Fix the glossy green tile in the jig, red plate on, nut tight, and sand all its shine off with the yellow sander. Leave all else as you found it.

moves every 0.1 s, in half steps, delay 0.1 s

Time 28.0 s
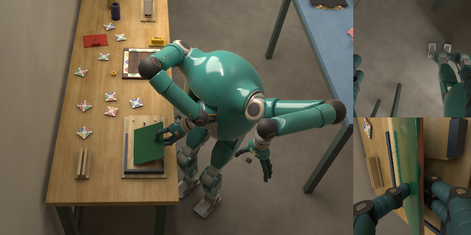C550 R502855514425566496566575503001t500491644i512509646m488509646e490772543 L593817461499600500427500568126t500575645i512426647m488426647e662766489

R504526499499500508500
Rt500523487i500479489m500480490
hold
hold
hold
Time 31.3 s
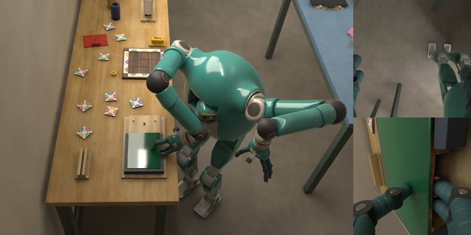C550 R498867509416554496554584503005t500491643i512513647m488513647e498783535 L593817461499600500427500568126t500575645i512426647m488426647e662766489

Rt500496500i500504499m500503499
Rt500496500
R500502500t500497500m500503500
Rt500499500m500504500
Rt500501500i500504501m500504501
Rt500501500
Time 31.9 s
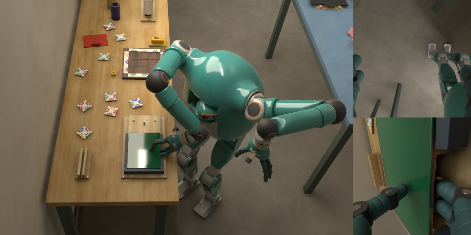C550 R498867509416555496555584503011t500487643i512515646m488515646e498783535 L593817461499600500427500568126t500575645i512426647m488426647e662766489

Ri500505501m500505501
R504504501m500505501
R520502501i500505501
R539502501i500506502m500505502e541490491
R547500502e559482490
R549500504m500505502e551490491
R547498504m500504501
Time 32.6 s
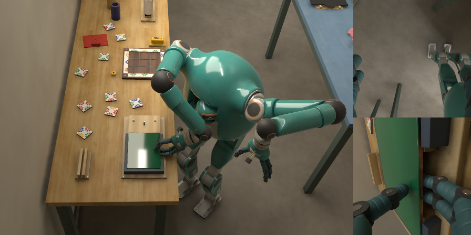C550 R504866510416555496555584503013t500487643i512517647m488517647e505781533 L593817461499600500427500568126t500575645i512426647m488426647e662766489

R543492503m500504500
R531470501t500497501i500499499m500499499e523478504
R513448504t500496502i500497499m500498499e521444517
R480436524t500495502m500497499e494428534
R451438547e459428544
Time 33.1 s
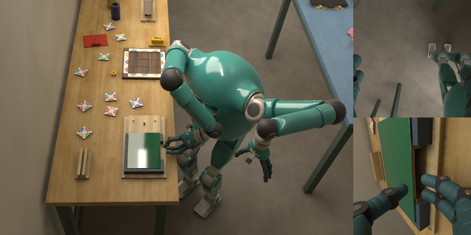C550 R512858511416555495554584503017t500485644i512519647m488519647e512771536 L593816461499600500427499568126t500575645i512426647m488426647e662766489

R428460567
R417474573495506497500e411460550
R415488573470526479500e382472569
R418490569445548463500e360466605
R423490562438560456500e361470634
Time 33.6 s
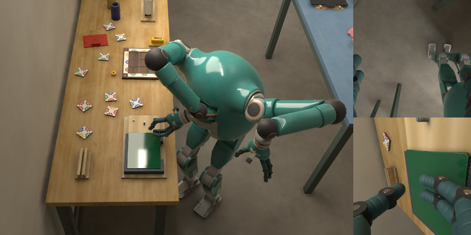C550 R495850527420560496560579491018t500482645i512518647m488518646e492762549 L593817461499600500427499568126t500575645i512426647m488426647e662766489

R428490553442564455500
R427490545447572454500
R424494540453578453500
R421494534460582454500
R418494532466584455500e455542650
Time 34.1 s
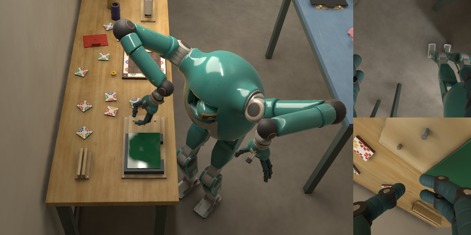C550 R475848541452587498553527420019t500482645i512518647m488518646e459761591 L593817461499600500427499568126t500575645i512426647m488426647e662766490

R414496533474588456500e473542628
R412496531480590457500e483544604
R416498531487580462500e493538574
R424496527495568468500
R452498518499542480500
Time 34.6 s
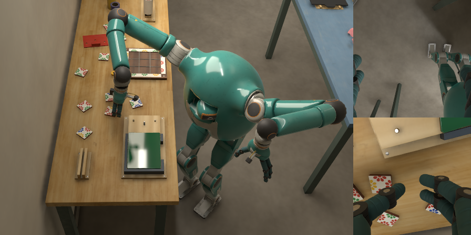C550 R451847551494600500473498404019t500482645i512518647m488518646e451774625 L593817461499600500427499568126t500575645i512426647m488426647e662766489

R483498507
hold
hold
hold
hold
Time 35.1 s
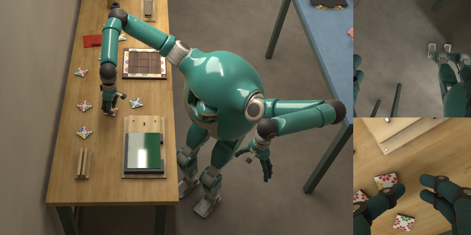C550 R447847552500600500461500408019t500482645i512518647m488518646e451775626 L593817461499600500427500568126t500575645i512426647m488426647e662766490

B500500497
B500498488
B500496474
B501493459
B501491447
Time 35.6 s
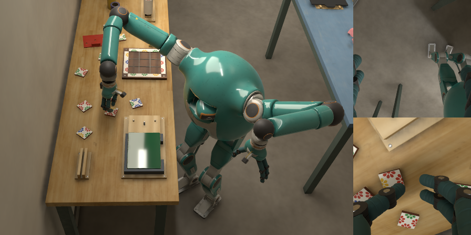C550 R445847560500600500457500410019t500482645i512518647m488518646e453775636 L586817461499600500431499572126t500575645i512426647m488426647e654766484

B501490438
B501490432
B501489429
B500489429
B500489433
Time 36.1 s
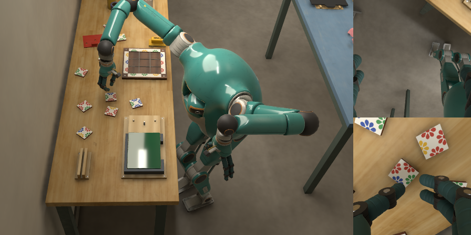C550 R440847597500600500436500423019t500482645i512518647m488518646e468775669 L552817466499600500451500587126t500575645i512426647m488426647e623766471

B501491440
B501493451
B500494462
B500496476
B500498490
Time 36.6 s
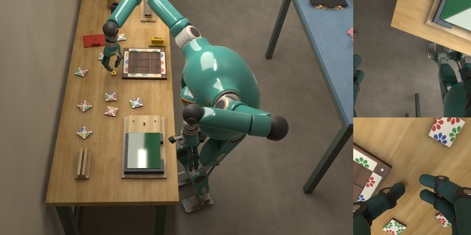C550 R442847624500600500423500437019t500482645i512518647m488518646e480775688 L528817475499600500468500595126t500575645i512426647m488426647e603766468

hold
hold
hold
hold
hold
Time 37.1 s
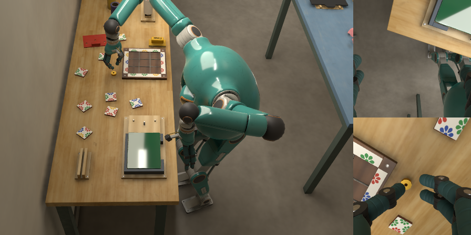C550 R443847627500600500422500438019t500482645i512518647m488518646e482775689 L526817476499600500469500595126t500575645i512426647m488426647e600766468

R485504529500520500500t500490501i500509500m500509500
R468508560500544500500t500489501i500510500m500510500
R456512585500564500500
R448512598500578500500t500496500
R446512601500586500500
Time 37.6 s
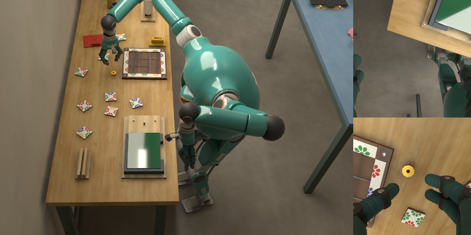C550 R437848638500600499407500463036t500473646i512526647m488526647e485778694 L526817476499600500469499595126t500575645i512426647m488426647e600766468

R446512601502592500500e513510516
R446514599502594500500e508506509
R444514599502594502500e501512506
R446516601502594502500
R446514601502590502500
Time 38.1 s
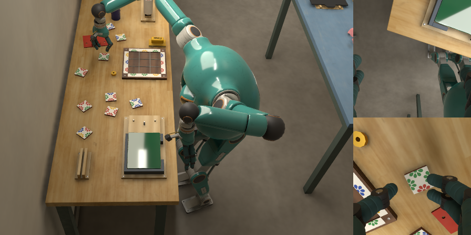C550 R422852666501600500412501548039t500472646i512528647m488528647e488782698 L526817476499600500469499595126t500575645i512426647m488426647e600766468

R446516599502586502500
R450522596500580502500
R457528580500562502500
R468532560502540502500
R481522534502520502500
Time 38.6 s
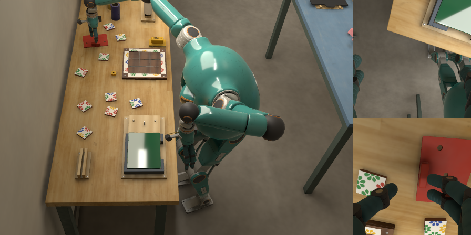C550 R407859693500600499473501596039t500472646i512528647m488528647e480788694 L526817476499600500469500595126t500575645i512426647m488426647e600766468

hold
hold
hold
hold
hold
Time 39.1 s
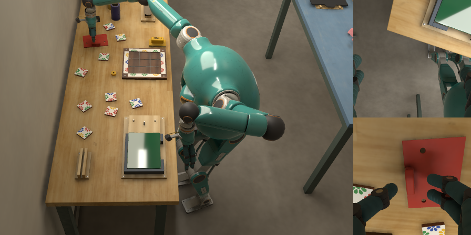C550 R405861696500600500479500598039t500472646i512528647m488528647e479788693 L526817476499600500469500595126t500575645i512426647m488426647e600766468

R510526498500498500500t500505500i500495500m500495500
R520552497
R516554499t500505500i500495500m500495500
R506542499t500505500i500495500m500495500
R502522498t500505500i500495500m500495500
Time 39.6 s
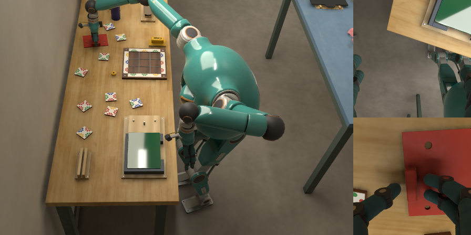C550 R408870696500600500478500598029t500477646i512523647m488523647e480790695 L526817476499600500469500595126t500575645i512426647m488426647e600766468

R500506498t500505500i500495500m500495500
R500500500t500505500i500495500m500495500
Rt500505500i500495500m500495500
Rt500505500i500495500m500495500
Rt500505500i500495500m500495500
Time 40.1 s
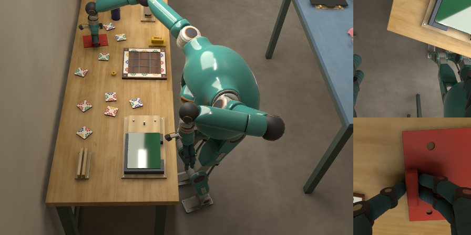C550 R408872695500600500478500598014t500485646i512515647m488515647e480791695 L526817476499600500469500595126t500575645i512426647m488426647e600766468

Rt500501500i500495500m500495500
Rt500506497i500496498m500496498
Rt500517492i500488495m500488495
Rt500527485i500481491m500482491
Rt500528484i500479490m500480490
Rm500479490
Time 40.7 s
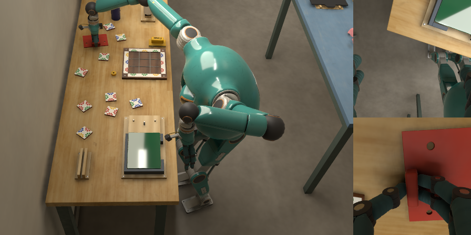C550 R408872695500600500478500598009t500487645i512513646m488513646e480791695 L526817476499600500469500595126t500575645i512426647m488426647e600766468

hold
R500496500
R500476500
R500452500
R500438498
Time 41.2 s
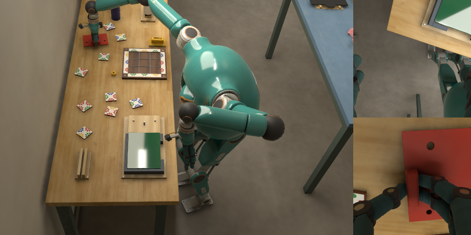C550 R408868695500600500478500598009t500487645i512513646m488513646e480791695 L526817476499600500469500595126t500575645i512426647m488426647e600766468

R500438500e504478497
R500460500e499484496
hold
R500500502
hold
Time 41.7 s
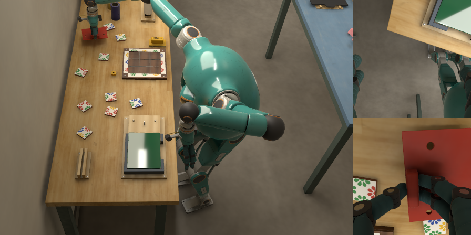C550 R408858695500600500478500598009t500487645i512513646m488513646e482787696 L526817476499600500469500595126t500575645i512426647m488426647e600766468

R502496498500496500500
R514476477500484500500
R530460452500470498500
R548462425500458498500
R561478406498448500500
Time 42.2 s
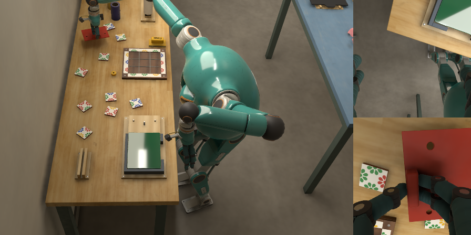C550 R413853688500600500462500593009t500488645i512513646m488513646e485785698 L526817476499600500469500595126t500575645i512426647m488426647e600766468

R566488397498442500500
R567494395498440498500
R567498395498438498500
R567500395498436498500
R567500395498434498500t500526486i500478489e492486489
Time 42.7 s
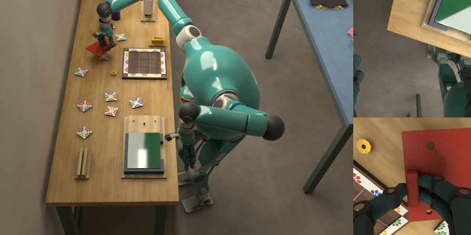C550 R431850660500600499419500558009t500488645i512513646m488513646e493785703 L526817476499600500469500595126t500575645i512426647m488426647e600766468

R567500395498432498500e487478482
R567500395498432500500
R568500397498432500500
R565498395496430499500
R567500395496428499500
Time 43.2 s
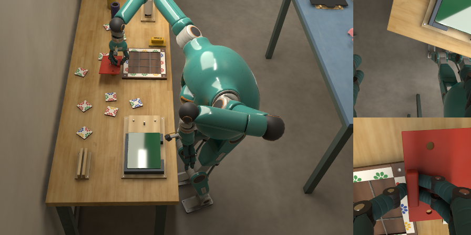C550 R452850629501600498401500490009t500488645i512513646m488513646e485779695 L526817476499600500469500595126t500575645i512426647m488426647e600766468

R567500395496430501500e457470438
R567498395498432500500
R567498395498432500500
R568500397496432501500e456478408
R568500397496434501500e462474399
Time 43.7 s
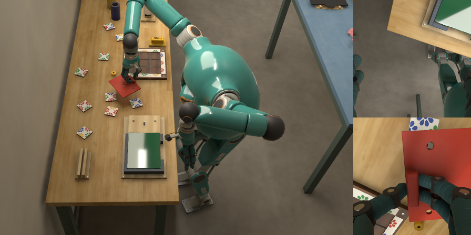C550 R469850603501600498424499435009t500488645i512513646m488513646e475772679 L526817476499600500469500595126t500575645i512426647m488426647e600766467

R566498397496436501500e467478392
R565498395496438501500e472484387
R566500397496442503500e480492382
R569504395496442503500e487498376
R566506399496446501500e498502381
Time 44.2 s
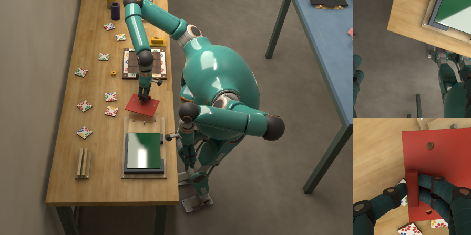C550 R487850574501600497474497403009t500488645i512513646m488513646e466767647 L526817476499600500469500595126t500575645i512426647m488426647e600766467

R556516415498456500500e502508396
R543526434498468500500e502518416
R522518462496482501500e502512455
R506506489
Rt500525486m500478489
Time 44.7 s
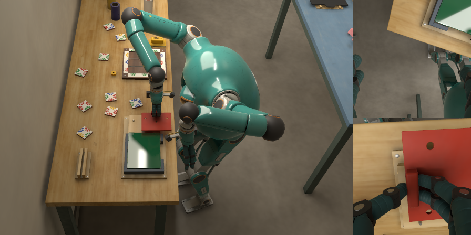C550 R499855556502600496506496400009t500488645i512513646m488513646e466770622 L526817476499600500469500595126t500575645i512426647m488426647e600766468

hold
R496500501
R478502504
R457504507
R447506511498502502500
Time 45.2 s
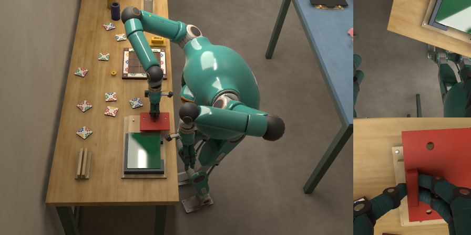C550 R496855557502600495505495400009t500487645i512513646m488513646e466770623 L526817476499600500469499595126t500575645i512426647m488426647e600766467

R449504511
R461502507
R472502505
R484506503
R494510501
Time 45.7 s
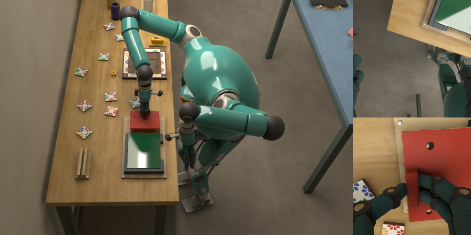C550 R485856559501600495505494400009t500487645i512513646m488513646e463773630 L526817476499600500469500595126t500575645i512426647m488426647e600766467

R500512500
R502514500
R502516500
R500518500e499500496
R500516500
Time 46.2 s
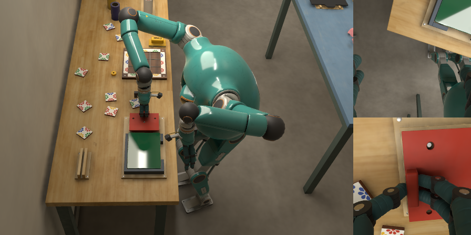C550 R484860559501600494504494400009t500487645i512513646m488513646e462775629 L526817476499600500469500595126t500575645i512426647m488426647e600766467

R500514500
R500512500
R500512500
hold
hold
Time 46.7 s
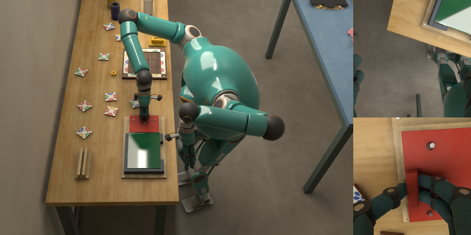C550 R484864559501600494505494400009t500487645i512513646m488513646e462777628 L526817476499600500469500595126t500575645i512426647m488426647e600766468

Rt500519491i500483492m500483492
Rt500507498i500494498m500494498
R500500502t500499500i500501500m500501500
Rt500498500i500502500m500502500
R500498500t500497500i500503500m500503500
R498492502t500496500i500503500m500503500
R491470516500504500500t500487500i500512500m500512500
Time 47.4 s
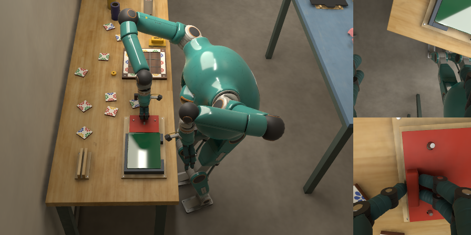C550 R484863559501600495504494400016t500484645i512517647m488517647e462776628 L526817476499600500469500595126t500575645i512426647m488426647e600766468

R479448534500512500500t500481500i500518500m500518500
R461452566502522500500i500517499m500517499
R447468590502532498500i500510500m500510500e510484608
R440486602502538498500t500496500i500503500m500503500e515494611
R438498602504540497500e519502608
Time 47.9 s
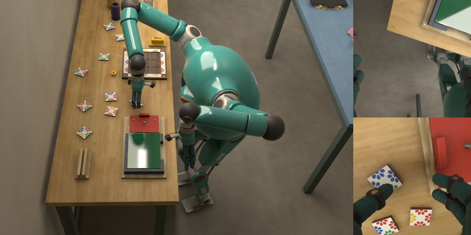C550 R473853578500600495481495402053t500465645i512535647m488535647e465772652 L526817476499600500469499595126t500575645i512426647m488426647e600766468

R438506602504542499500
R438508602504542499500
R439508604504544499500
R439510604504544499500
R438510602504542499500e537518573
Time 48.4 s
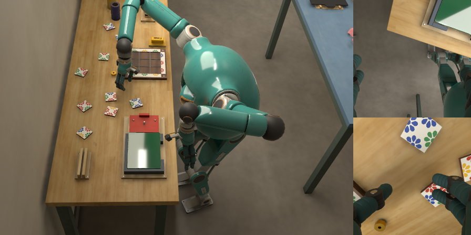C550 R456855607500600497443498418053t500465645i512534647m488535647e472777679 L526817476499600500469499595126t500575645i512426647m488426647e600766468

R440510602504540499500e537516561
R440512600504540501500e536516555
R440518598504536501500e530518546
R450526586502528502500e522520533
R463532565502520500500e514516522
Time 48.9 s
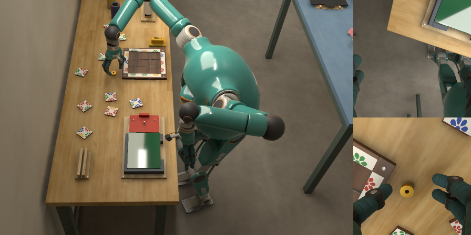C550 R441858631500600499420500440053t500465645i512534647m488535647e480781691 L526817476499600500469499595126t500575645i512426647m488426647e600766468

R480522536
R493506509500502502500
hold
hold
hold
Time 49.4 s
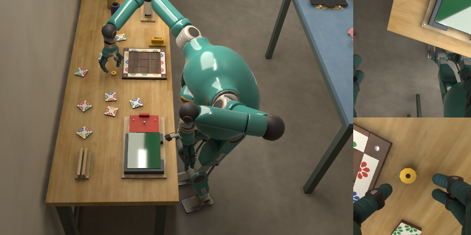C550 R438862638500600500416500445053t500465645i512534647m488535647e482783694 L526817476499600500469500595126t500575645i512426647m488426647e600766468

hold
R500500498
hold
R500500498
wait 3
R504510501500484500500t500505500i500495500m500495500
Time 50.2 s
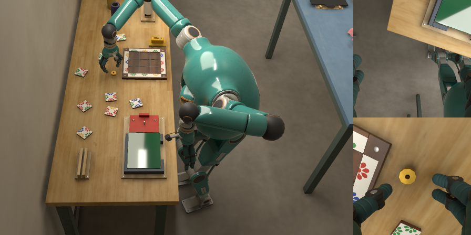C550 R437862637500600500416500445053t500465645i512534647m488535647e482783694 L526817476499600500469500595126t500575645i512426647m488426647e600766468

R511518502500468500500
R511522502500462500500i500495500m500495500
R506524501500464500500t500505500i500495500m500495500
R502534500500476500500t500505500i500495500m500495500
R500540500t500505500i500495500m500495500
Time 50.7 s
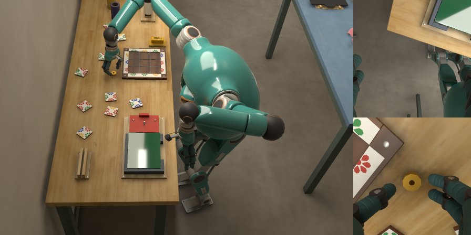C550 R439868638500600500435500424041t500471645i512528647m488529647e482785695 L526817476499600500469500595126t500575645i512426647m488426647e600766468

R500528500t500505500i500495500m500495500
Rt500505500i500495500m500495500
Rt500505500i500495500m500495500
Rt500505500i500495500m500495500
Rt500505500i500495500m500495500
